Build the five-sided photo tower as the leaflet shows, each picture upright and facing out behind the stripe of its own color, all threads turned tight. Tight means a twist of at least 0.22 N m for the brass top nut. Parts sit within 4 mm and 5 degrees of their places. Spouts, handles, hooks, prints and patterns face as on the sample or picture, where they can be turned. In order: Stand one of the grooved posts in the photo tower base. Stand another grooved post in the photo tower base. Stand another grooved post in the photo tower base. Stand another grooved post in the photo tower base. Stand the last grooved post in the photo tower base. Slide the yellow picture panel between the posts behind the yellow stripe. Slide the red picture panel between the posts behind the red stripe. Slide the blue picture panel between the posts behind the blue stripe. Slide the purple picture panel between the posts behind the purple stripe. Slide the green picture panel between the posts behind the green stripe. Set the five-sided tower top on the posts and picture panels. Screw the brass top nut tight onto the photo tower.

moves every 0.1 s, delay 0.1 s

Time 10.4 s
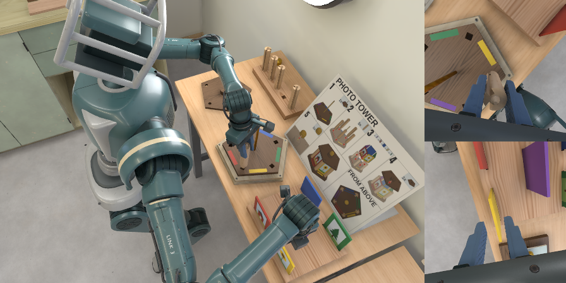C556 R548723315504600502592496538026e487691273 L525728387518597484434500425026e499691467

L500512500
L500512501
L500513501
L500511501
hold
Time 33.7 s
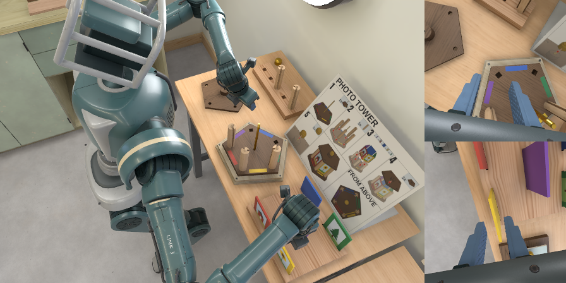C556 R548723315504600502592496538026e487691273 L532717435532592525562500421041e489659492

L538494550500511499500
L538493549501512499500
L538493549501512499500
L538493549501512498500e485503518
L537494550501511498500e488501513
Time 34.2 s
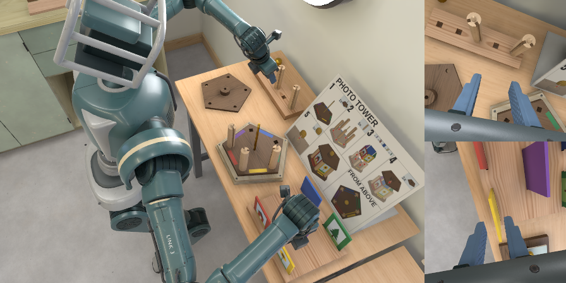C556 R548723315504600502592495538026e487691273 L553714461538591518543499410041e480661505

L536496549501510498500e494505508
L533505543501508498500
L527515535501507498500
L517520521
L507519509501502500500
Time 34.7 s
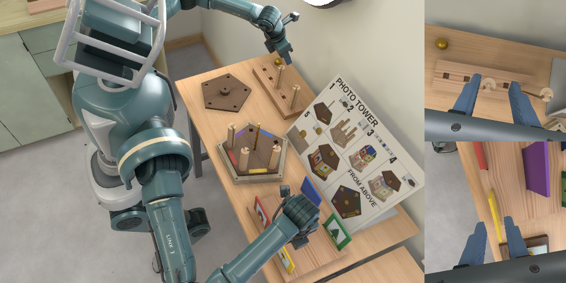C556 R548723315504600502592496538026e487691273 L569718482542590513531499405041e478667508

L502512501
hold
hold
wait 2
L499505499500501500500
L499512499
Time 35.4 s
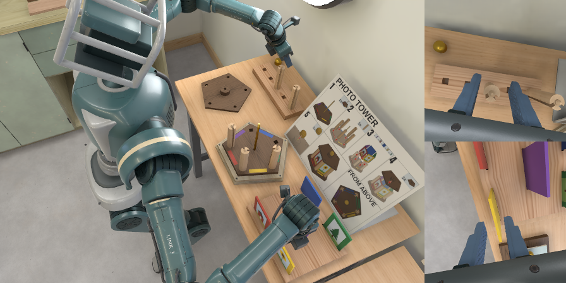C556 R548724315504600502592496538026e487691273 L570721482542590513530500405041e478668508

L498520499500501500500
L498525499
L499525500500501500500
L500523500
L500519500
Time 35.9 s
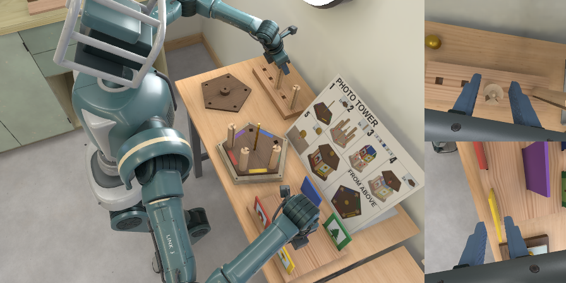C556 R548724315504600502592496538026e487691273 L569732482543590512528500404041e479674508

L499514500
L500507500
hold
L500500500
L500499500500500500460
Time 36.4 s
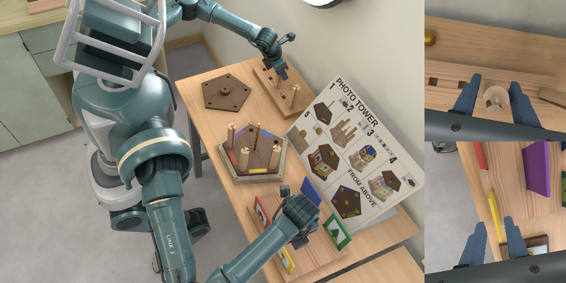C556 R548724315504600502592496538026e487691273 L569737482543590512528500404041e479676508

hold
L500500500
hold
hold
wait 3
L500493500
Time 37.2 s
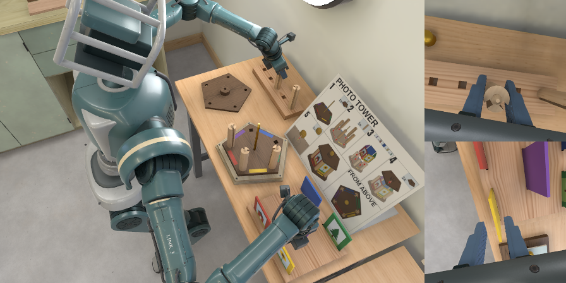C556 R548724315504600502592496538026e487691273 L569737482543590512528500404026e479676508

L500484499
L500477494
L498476487
L496480469e505486493
L494484453e513487485
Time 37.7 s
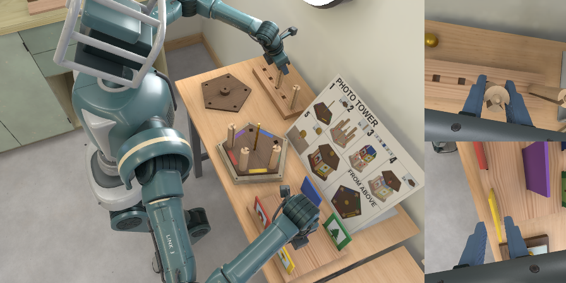C556 R548724316504600502592496538026e487691273 L568727475543590512528500404026e480671507

L493489443500500500500e516489480
L493492440
L492494439499500500500
L492494439
L491494439
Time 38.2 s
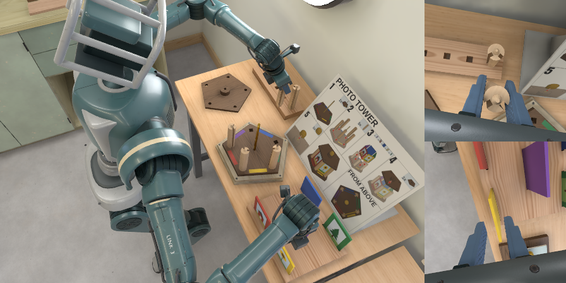C556 R548723315504600502592496538026e487691273 L563723443543590512528499404026e490666493

L492494440
L492497444
L493501451
L496506467
L498510483
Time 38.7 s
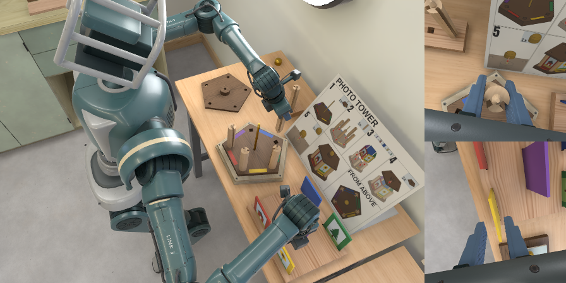C556 R548724315504600502592496538026e487691273 L559722416543590512528500404026e498666475

L499508494
hold
hold
hold
L499506500
L499512500
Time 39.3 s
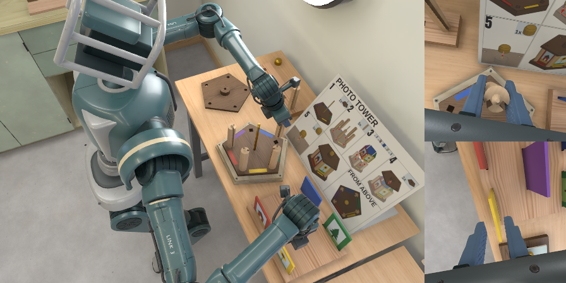C556 R548724315504600502592496538026e487691273 L559724415543590512528499404026e499668474

L499515500
L499516500
L499515500
L499513500
L499512500
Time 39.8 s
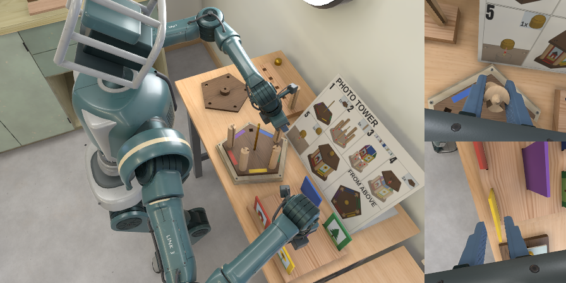C556 R548724315504600502592496538026e487691273 L559732415543590512528499404026e499672474

L500513500
L500511500
L500508500500500500500
hold
hold
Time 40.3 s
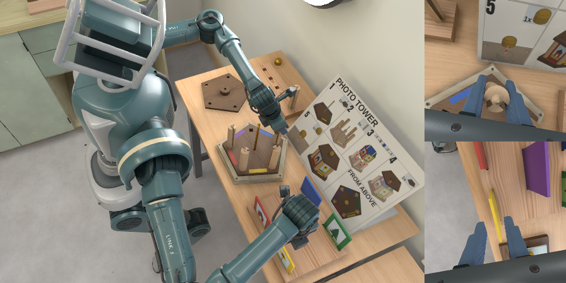C556 R548723315504600502592495538026e487691273 L558735415543589512528499404026e499673473

L501508501
L502511501
L502512501
L503513501
L503514501
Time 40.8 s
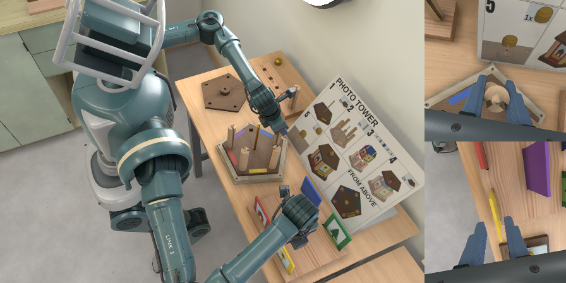C556 R547723315504600502592495538026e487691273 L559736415543590512528499404026e499674473

hold
hold
L501507501
L501502501500500499515e500495500
L501501500e500497500
Le500499500
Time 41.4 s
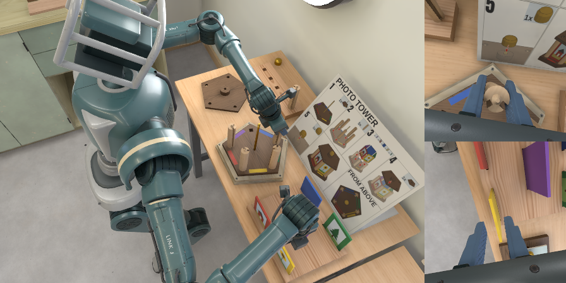C556 R548724315504600502592496538026e487691273 L559736415543590512528500404034e499673473

hold
L500499500500500500500
hold
hold
L500492500
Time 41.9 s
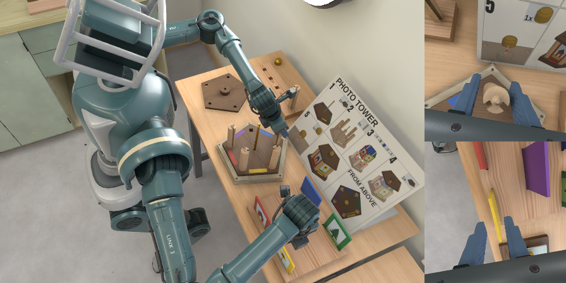C556 R548723315504600502592496538026e487691273 L559736415543589512528500404041e499673473

L500484500
L500478500
L501476501500501500500
L509475505500505501500
L518478510500510503500
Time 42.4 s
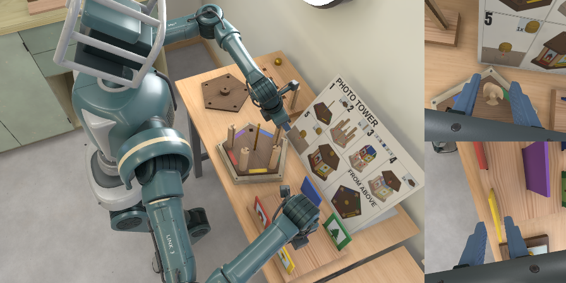C556 R548723315504600502592496538026e487691273 L560725415543590511525500403041e498667474

L527486516500517504500
L532495519501524504500
L530500522500527503500
L524502525500528503500
L517502527500528501500
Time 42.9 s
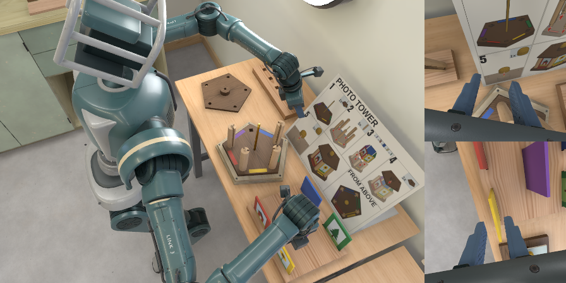C556 R548724315504600502592496538026e487691273 L575721426537592493482500402041e497670479

L512502529500528500500
L507502533499528499500
L503501535499527498500
L500501536499525497500
L498501535499521497500
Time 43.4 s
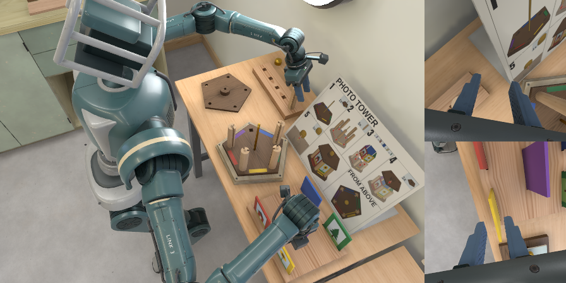C556 R548723315504600502592496538026e487691273 L579722444532591474437499422041e493675489

L498502529499514498500
L498501519499508499500
L498501509
L499500503500501500500
hold
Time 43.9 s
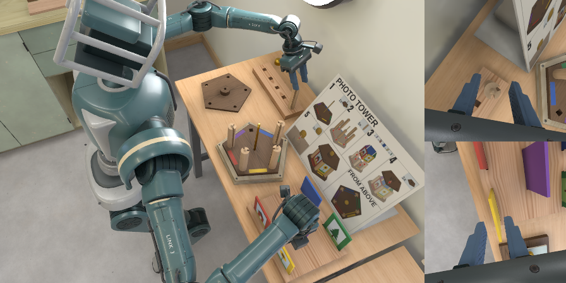C556 R548724315504600502592496538026e487691273 L578722453530590468427500432041e490677494

hold
L501509499501501500500
L500518499
L500526499500501500500
L500529500
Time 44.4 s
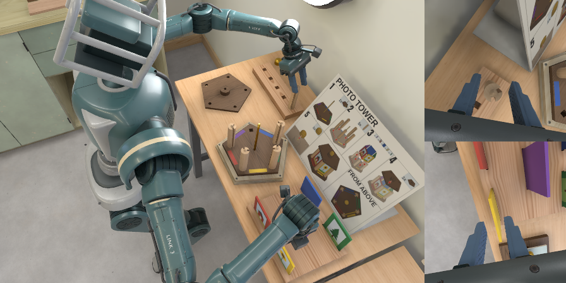C556 R548724315504600502592496538026e487691273 L578728452529590468426500433041e490681493

L500527500
L500519500
L500510500
hold
hold
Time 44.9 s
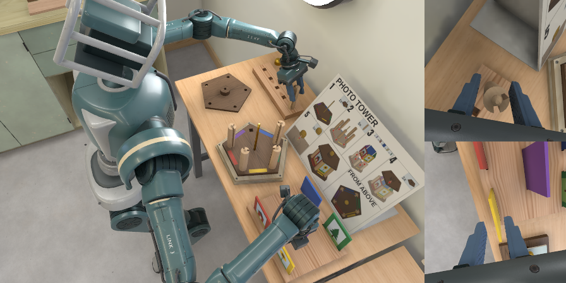C556 R548724315504600502592496538026e487691273 L578737452529590467426500433041e490685493

L500499500500500500460
hold
hold
hold
hold
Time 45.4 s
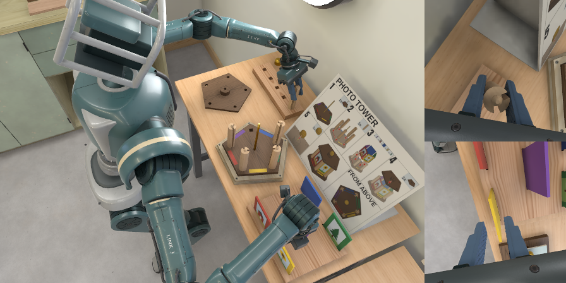C556 R548724315504600502592496538026e487691273 L578737452529590467426500433026e490685493

hold
L500493500
L500485499
L497479498501498500500
L492478496501494502500
L483480490501487503500
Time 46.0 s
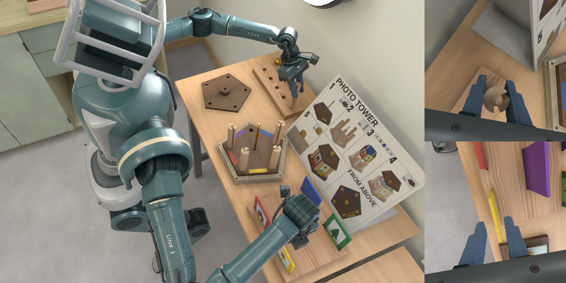C556 R548724315504600502592496538026e487691273 L577730452530590469427500431026e490681494

L474484484501480504500
L470489483502475504500
L471493483502473503500
L473496484501472502500
L475496485501471502500
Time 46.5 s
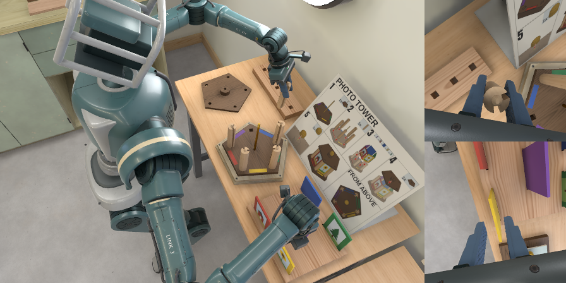C556 R548724315504600502592496538026e487691273 L563724444534593486461500408026e486672500

L475495486501471501500
L474495485501471499500
L473496484500472497500
L472496483500472496500
L470498482500475496500e508489485
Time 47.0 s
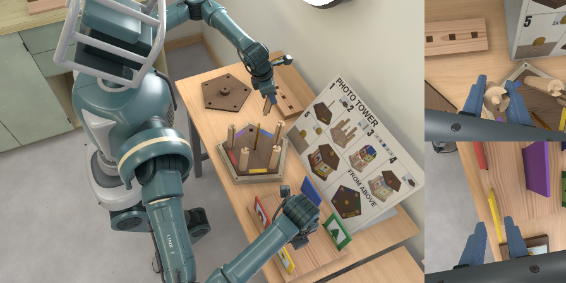C556 R548724315504600502592496538026e487691273 L549722436538592506513501401026e488667496

L470500482500479496500
L478506487499485497500
L489510493499492499500
L496508497500497500500
L499503499
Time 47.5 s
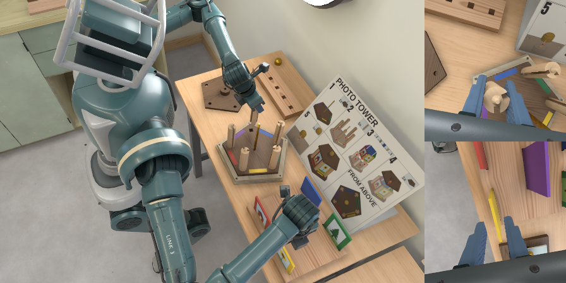C556 R548724315504600502592496538026e487691273 L537724430539590517540500409026e491666491

hold
hold
L500506500
L499512499
L499516499500500501500
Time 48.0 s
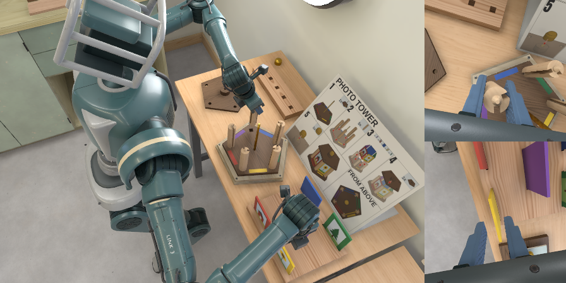C556 R548724315504600502592496538026e487691273 L537726429539590518541500409026e492668490

L499516500
L499515500
L499514500
L500513500
L500514500
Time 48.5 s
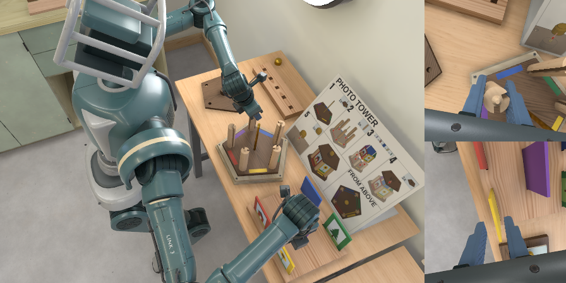C556 R548723315504600502592495538026e487691273 L537733429539590518541500409026e492671490

L500512500
hold
hold
hold
L500510501
L501513501
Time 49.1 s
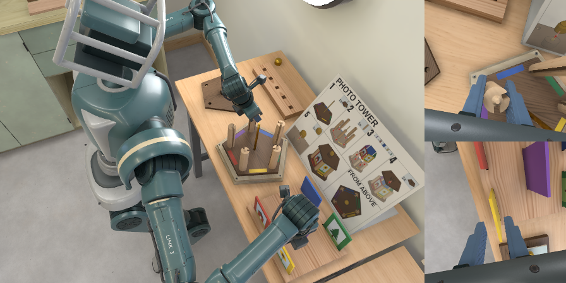C556 R547724315504600502592495538026e487691273 L537735429539590518541500409026e492672490

L502515502
L502515502
L502516502
hold
hold
L501508501
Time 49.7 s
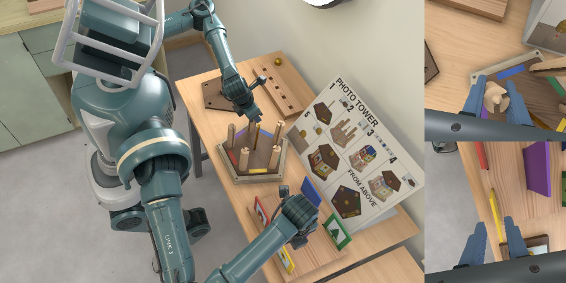C556 R547723315504600502592495538026e487691273 L537736429539591517541500409026e492673490

L500502500500500500515
L500501500
hold
L500499500
hold
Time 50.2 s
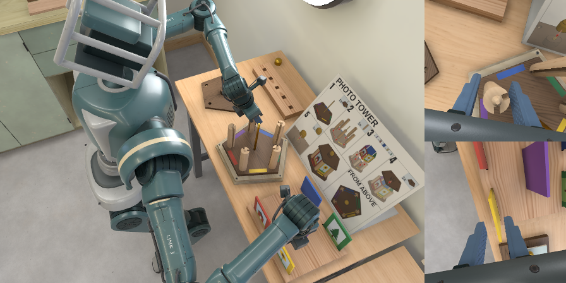C556 R548723315504600502592496538026e487691273 L537736429539591517541500409041e492673490

hold
hold
L500492500
L500484500
L500477500
L500474501
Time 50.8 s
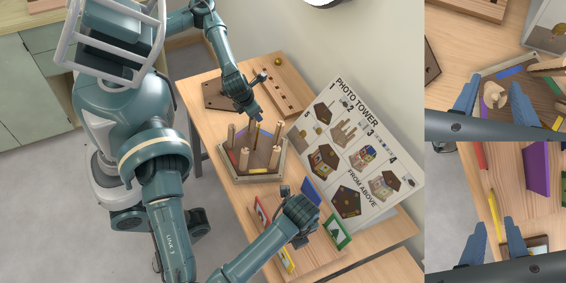C556 R548723315504600502592496538026e487691273 L537730429539590517541500409041e492670490

L497469506500502501500
L493469514500505501504e487481517
L487483530499509500500e475489534
L481500544499513500504
L478513550500516501500
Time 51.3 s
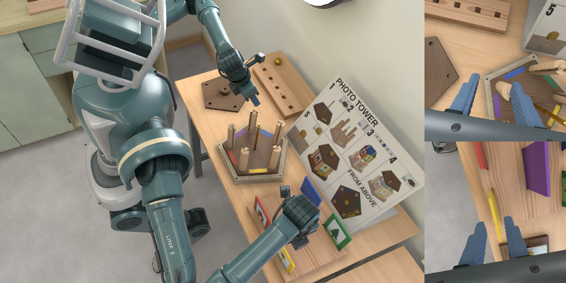C556 R548724315504600502592496538026e487691273 L532720441540591512528500404049e481664505

L477518550500517500504
L477520549500518499500
L477520549500519499503
L478522550501518499500e432512530
L479524548501516498500e433511522
